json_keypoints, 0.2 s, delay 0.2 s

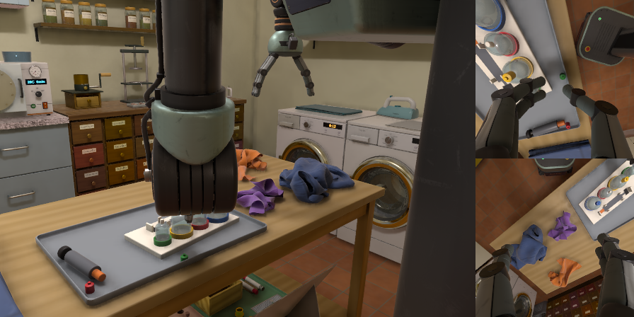R 642 -28 342, 0 0 -100, 0 100 0, 126, tips 0 -75 146, 12 74 147, -12 74 147. L 423 237 111, 1 0 -100, -98 -21 -1, 26, tips 0 21 145, 12 -22 146, -12 -21 146. Base. Camera -309 260 429, 95 -17 -27, -17 -99 2
{"right": {"points": [641.8, -27.5, 461.7, 641.6, -100.7, 341.8, 641.6, 45.4, 341.6], "thumb": [0.0, -74.9, 145.6], "index": [11.5, 73.7, 146.7], "middle": [-11.5, 73.7, 146.7]}, "left": {"points": [422.3, 237.2, 230.6, 400.8, 232.5, 110.4, 445.3, 242.3, 110.7], "thumb": [0.0, 20.9, 144.5], "index": [11.5, -22.1, 146.2], "middle": [-11.5, -21.4, 146.0]}, "base": [0.0, 0.0, 0.000]}

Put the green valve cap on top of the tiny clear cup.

{"right": {"points": [642.5, -27.5, 461.2, 642.2, -100.8, 341.3, 642.3, 45.3, 341.1], "index": [11.5, 73.6, 146.8], "middle": [-11.5, 73.6, 146.8]}, "left": {"points": [402.6, 241.5, 194.4, 379.9, 250.0, 74.4, 426.2, 233.7, 74.5], "thumb": [0.0, 23.8, 145.8], "index": [11.5, -22.5, 147.3], "middle": [-11.5, -22.3, 147.1]}, "base": [0.2, 0.0, 0.000]}
